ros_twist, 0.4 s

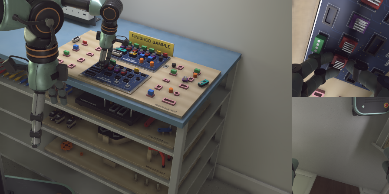R 328 -370 1069, 0 0 -100, 0 100 0, 126, tips 0 -75 146, 12 74 147, -12 74 147. L 296 323 824, -14 7 -99, -3 -100 -7, 13, tips 0 16 146, 12 -18 147, -12 -10 144. Base. Camera 586 -1018 1584, -7 83 -55, 99 13 6

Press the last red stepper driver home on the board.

right_twist: {linear: {x: 0.000, y: 0.000, z: 0.000}, angular: {x: 0.00, y: 0.00, z: 0.00}}
right_gripper: {position: 0.126}
right_thumb: {thumb_x: 0.000, thumb_y: 0.000, thumb_z: 0.000}
right_index: {index_x: 0.000, index_y: 0.000, index_z: 0.000}
right_middle: {middle_x: 0.000, middle_y: 0.000, middle_z: 0.000}
left_twist: {linear: {x: 0.006, y: 0.017, z: 0.049}, angular: {x: 0.05, y: -0.18, z: 0.00}}
left_gripper: {position: 0.023}
left_thumb: {thumb_x: 0.000, thumb_y: 0.010, thumb_z: -0.001}
left_index: {index_x: 0.000, index_y: -0.004, index_z: -0.001}
left_middle: {middle_x: 0.000, middle_y: -0.014, middle_z: 0.002}
cmd_vel: {linear: {x: 0.000, y: 0.000}, angular: {z: 0.000}}
